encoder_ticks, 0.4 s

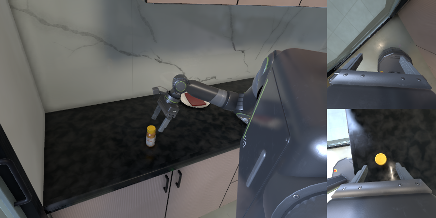R joints 0 44 110 57 -82 -26, 449 -365 946, 32 28 -91, 66 -76 0, 82. L joints 5 1 85 1 -90 1, 425 234 754, 0 0 -100, 0 -100 0, 110. Torso joints 828. Camera 227 294 1512, 24 -78 -57, -94 -34 8
2048,2551,3304,2695,1117,1754,82,2108,2059,3018,2060,1021,2062,110,828

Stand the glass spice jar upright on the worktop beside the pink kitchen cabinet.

1999,2710,3370,2819,1183,1819,82,2109,2060,3016,2061,1021,2062,110,828
